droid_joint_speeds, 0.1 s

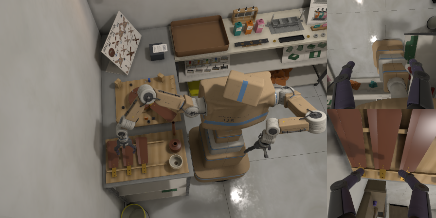R joints 21 128 -70 92 -23 31 -2, 172 -725 115, 27 -9 -96, 1 100 -9, 82, tips 0 -50 146, 0 49 147. L joints 125 9 -99 121 -69 26 -66, 282 92 152, 0 0 -100, 0 -100 0, 126, tips 0 75 146, 0 -74 147. Torso joints 454. Base. Camera 739 -438 1754, -46 -1 -89, 11 99 -7

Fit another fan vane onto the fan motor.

[0.02, -0.15, -0.11, -0.11, 0.06, -0.05, -0.05, 0.42, 0.000, 0.045, 0.000, 0.000, -0.050, 0.000, 0.00, 0.00, 0.00, 0.00, 0.00, 0.00, 0.00, 0.00, 0.000, 0.000, 0.000, 0.000, 0.000, 0.000, 0.000, 0.000, 0.000, 0.00]
